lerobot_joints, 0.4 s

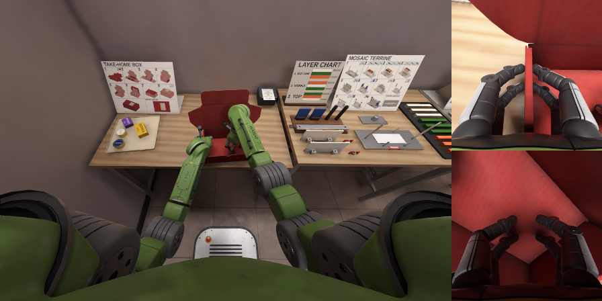R joints -16 13 53 29 40 -116 99, 573 -49 18, 0 3 -100, 72 -70 -2, 30, tips 18 -23 147, 18 23 147, -18 23 147, -18 -23 147. L joints -14 -25 57 67 2 -65 130, 604 124 41, 72 5 -69, 7 -100 0, 8, tips 19 14 147, 18 -10 147, -18 -9 147, -18 15 147. Torso joints 691. Base. Head 0 57. Camera 98 2 724, 54 0 -84, 0 -100 0
{"right_j1.pos": -16.0, "right_j2.pos": 13.0, "right_j3.pos": 53.1, "right_j4.pos": 29.0, "right_j5.pos": 40.2, "right_j6.pos": -116.0, "right_j7.pos": 98.9, "right_grip.pos": 24, "right_thumb_x.pos": 18.2, "right_thumb_y.pos": -23.0, "right_thumb_z.pos": 147.1, "right_index_x.pos": 18.4, "right_index_y.pos": 23.1, "right_index_z.pos": 146.7, "right_middle_x.pos": -18.4, "right_middle_y.pos": 23.3, "right_middle_z.pos": 146.6, "right_ring_x.pos": -18.4, "right_ring_y.pos": -23.0, "right_ring_z.pos": 146.7, "left_j1.pos": -14.2, "left_j2.pos": -25.2, "left_j3.pos": 57.5, "left_j4.pos": 66.8, "left_j5.pos": 1.8, "left_j6.pos": -65.0, "left_j7.pos": 129.6, "left_grip.pos": 7, "left_thumb_x.pos": 18.5, "left_thumb_y.pos": 14.1, "left_thumb_z.pos": 147.1, "left_index_x.pos": 18.4, "left_index_y.pos": -10.3, "left_index_z.pos": 147.2, "left_middle_x.pos": -18.4, "left_middle_y.pos": -9.5, "left_middle_z.pos": 147.4, "left_ring_x.pos": -18.4, "left_ring_y.pos": 14.5, "left_ring_z.pos": 147.2, "t1.pos": 690.9, "forward.pos": 0.0, "left.pos": 0.0, "turn_left.pos": 0.0, "pan.pos": 0.1, "tilt.pos": 57.4}

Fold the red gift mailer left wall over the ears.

{"right_j1.pos": -15.4, "right_j2.pos": 13.1, "right_j3.pos": 51.8, "right_j4.pos": 29.1, "right_j5.pos": 40.4, "right_j6.pos": -114.5, "right_j7.pos": 97.3, "right_grip.pos": 24, "right_thumb_x.pos": 18.2, "right_thumb_y.pos": -23.0, "right_thumb_z.pos": 147.1, "right_index_x.pos": 18.4, "right_index_y.pos": 22.8, "right_index_z.pos": 146.8, "right_middle_x.pos": -18.4, "right_middle_y.pos": 47.2, "right_middle_z.pos": 150.5, "right_ring_x.pos": -18.4, "right_ring_y.pos": -23.2, "right_ring_z.pos": 147.1, "left_j1.pos": -14.1, "left_j2.pos": -25.0, "left_j3.pos": 57.4, "left_j4.pos": 66.6, "left_j5.pos": 1.9, "left_j6.pos": -65.0, "left_j7.pos": 129.5, "left_grip.pos": 0, "left_thumb_x.pos": 18.5, "left_thumb_y.pos": -19.4, "left_thumb_z.pos": 126.7, "left_index_x.pos": 18.4, "left_index_y.pos": 31.2, "left_index_z.pos": 116.1, "left_middle_x.pos": -18.4, "left_middle_y.pos": 31.5, "left_middle_z.pos": 116.3, "left_ring_x.pos": -18.4, "left_ring_y.pos": -30.1, "left_ring_z.pos": 116.4, "t1.pos": 690.2, "forward.pos": 0.0, "left.pos": 0.0, "turn_left.pos": 0.0, "pan.pos": 0.1, "tilt.pos": 57.4}
